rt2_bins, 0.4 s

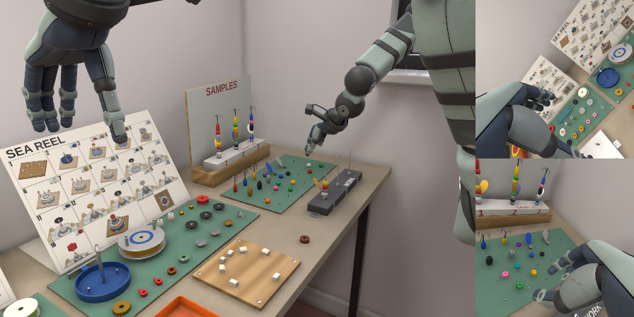R 525 -206 938, 37 22 -90, 51 -86 0, 15, tips 13 20 105, 13 59 106, 5 36 61, -8 34 55. L 435 504 1198, -1 0 -100, -100 0 1, 81, tips 13 10 103, 18 -89 104, 3 -89 105, -11 -90 102. Base. Camera 108 697 1294, 56 -75 -36, -81 -59 -3

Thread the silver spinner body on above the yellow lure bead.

0 192 117 96 128 128 128 207 128 128 128 128 128 128 128 128 129 128 128 128 128 128 128 128 128 128 0 128 128 128 128 128 128 128 128 128 128 128 128 128 128 128
